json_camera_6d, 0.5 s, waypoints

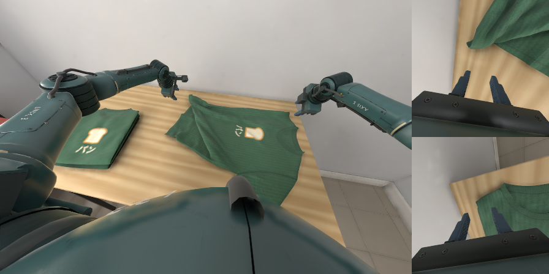R 429 -134 639, 10 15 98, -18 97 -14, 49. L -165 -236 746, 9 13 99, -16 98 -11, 45. Base. Head 12 50. Camera 511, 0 -64 -77
{"right": {"position": [0.429, -0.134, 0.639], "rotation": [0.979, 0.161, -0.124, -0.178, 0.975, -0.135], "gripper": 0.049}, "left": {"position": [-0.165, -0.236, 0.746], "rotation": [0.982, 0.151, -0.111, -0.163, 0.980, -0.113], "gripper": 0.045}, "base": [0.000, 0.000, 0.000], "head": [0.210, 0.872]}

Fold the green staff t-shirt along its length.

{"right": {"position": [0.413, -0.085, 0.584], "rotation": [0.981, 0.157, -0.118, -0.190, 0.910, -0.369], "gripper": 0.054}, "left": {"position": [-0.165, -0.229, 0.704], "rotation": [0.982, 0.146, -0.119, -0.176, 0.938, -0.300], "gripper": 0.052}, "base": [0.000, 0.000, 0.000], "head": [0.208, 0.869]}
